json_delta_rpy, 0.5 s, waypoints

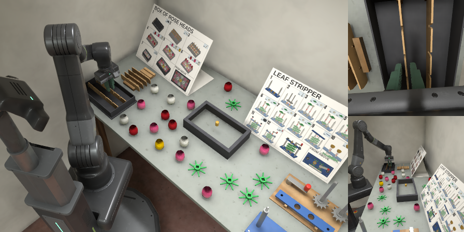R 478 80 49, 0 0 -100, -87 50 0, 16. Base. Camera -513 -497 1151, 62 16 -77, 25 -97 0

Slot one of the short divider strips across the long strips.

{"arm": {"position": {"x": 39.4, "y": -35.8, "z": 43.8}}}
